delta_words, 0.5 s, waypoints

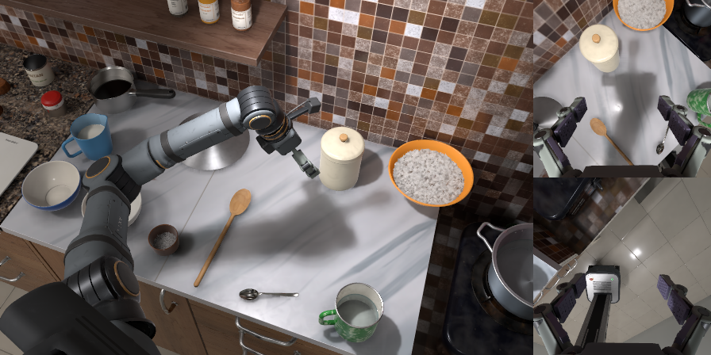R 419 1024 165, 0 100 0, 41 0 -91, 106. L 53 929 731, 41 89 20, 44 0 -90, 106. Camera 1179, -2 81 59, 100 3 0

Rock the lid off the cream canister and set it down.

R right 0 tipaway 0 L right 24 down 3 near 5 tipaway 1 ccw 1 tipright 4
